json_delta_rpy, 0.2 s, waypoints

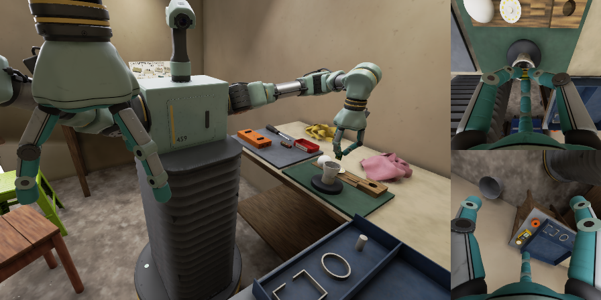R 443 -276 334, 0 0 -100, 0 100 0, 142, tips 0 -82 147, 71 41 147, -71 41 147. L 382 421 157, 0 1 -100, 87 49 1, 11, tips 0 12 147, 13 -7 146, -11 -7 147. Base. Camera 715 -288 489, -74 50 -46, 55 83 3

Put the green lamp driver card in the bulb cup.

{"right": {"position": {"x": 0.1, "y": 0.0, "z": 0.0}, "rotation": {"roll": 0.0, "pitch": -0.1, "yaw": 0.0}}, "left": {"position": {"x": -5.5, "y": -19.4, "z": -7.5}, "rotation": {"roll": -0.3, "pitch": 0.3, "yaw": -0.9}, "grip": 0.00, "thumb": {"thumb_x": 0.0, "thumb_y": -4.7, "thumb_z": -1.7}, "index": {"index_x": -5.7, "index_y": 2.9, "index_z": -2.8}, "middle": {"middle_x": 6.2, "middle_y": 3.7, "middle_z": -2.6}}, "base": {"forward": 0.6, "left": 0.0, "turn_left": 0.0}}
